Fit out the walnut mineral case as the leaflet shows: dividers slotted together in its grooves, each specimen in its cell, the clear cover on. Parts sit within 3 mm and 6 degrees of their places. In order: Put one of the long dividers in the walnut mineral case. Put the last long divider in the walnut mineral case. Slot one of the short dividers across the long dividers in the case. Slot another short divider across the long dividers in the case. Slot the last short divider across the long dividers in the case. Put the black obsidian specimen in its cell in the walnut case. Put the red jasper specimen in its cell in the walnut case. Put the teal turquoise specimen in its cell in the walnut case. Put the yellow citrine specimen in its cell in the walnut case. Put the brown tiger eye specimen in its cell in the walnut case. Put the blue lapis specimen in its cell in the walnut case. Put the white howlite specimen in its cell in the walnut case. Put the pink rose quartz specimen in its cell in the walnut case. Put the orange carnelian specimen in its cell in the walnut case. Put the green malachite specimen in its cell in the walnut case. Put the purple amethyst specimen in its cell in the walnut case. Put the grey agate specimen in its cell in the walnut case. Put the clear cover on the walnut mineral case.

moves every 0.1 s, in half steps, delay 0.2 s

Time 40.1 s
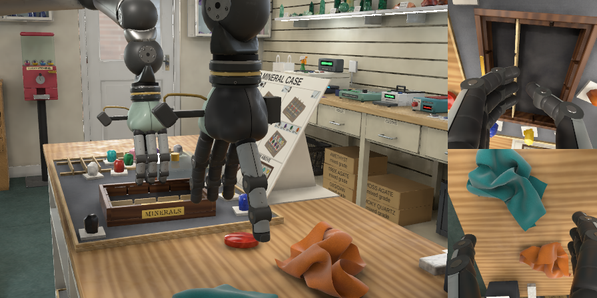C512 R502549396500600500462500593126t500425645i523574647m500574647r477574647e452461347 L463563496506599486468515594009t500514645i523487646m500487646r477487647e419468565

L475496602499496502500
L474498599
L473498598500498500500
L473500601500498500500
L473500601500496500500e435498546
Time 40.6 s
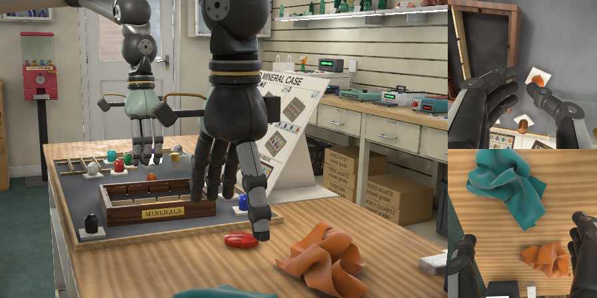C512 R502549396500600500462500593126t500425645i523574647m500574647r477574647e451461347 L456562524506599486466515593010t500515645i523487646m500487646r477487647e401468584

L473498601
L473498601502498501500
L475500602502496501500
L473500601500496500500
L473500601e446500521
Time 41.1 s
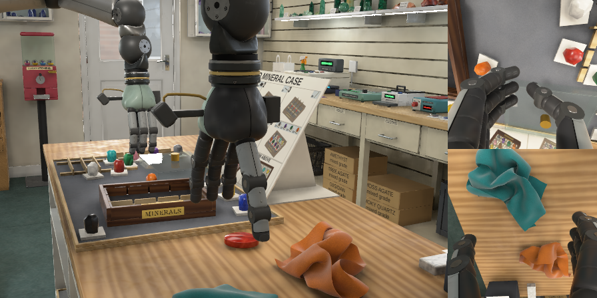C512 R502549396500600500462500593126t500425645i523574647m500574647r477574647e451461347 L450562552506599487463515592010t500515645i523487646m500487646r477487647e383468595

L475502602500498500500
L476502600500496500500
L473504601
L474502599503496500500
L474502599e472500506
